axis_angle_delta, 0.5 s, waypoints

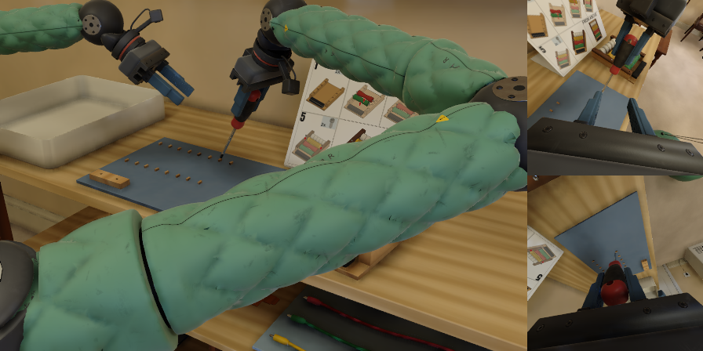R 749 -44 233, 9 49 -86, -98 20 1, 33. L 707 81 248, 26 -72 -64, -94 -34 0, 46. Base. Camera -125 -674 611, 75 50 -44, 56 -83 0

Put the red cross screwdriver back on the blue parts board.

right position: -1.1 3.5 0.0; rotation: 0.18 -0.01 0.98 21.3; gripper: 0.0
left position: 0.0 0.0 0.0
base: 0.0 0.0 0.0
